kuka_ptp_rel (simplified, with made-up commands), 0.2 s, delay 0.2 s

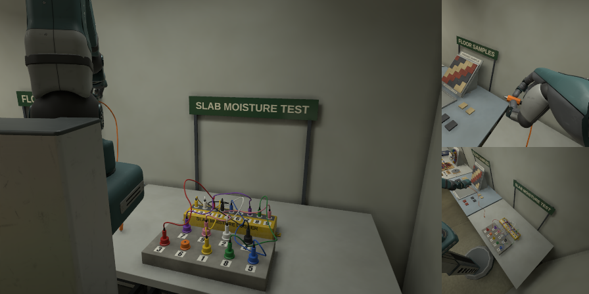R joints -22 4 131 -14 33, 541 228 495, 28 46 -84, 96 -8 27, 3, tips 17 33 108, 18 55 110, 6 46 62. Torso joints 888. Base. Camera -420 -315 597, 96 9 -25, 9 -100 0

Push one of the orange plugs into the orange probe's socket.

PTP_REL {A1 0.10, A2 -0.26, A3 0.24, A4 -0.03, A5 -0.03}
GRIP(0.0)
SET_index({index_x -0.8, index_y 0.0, index_z 1.1})
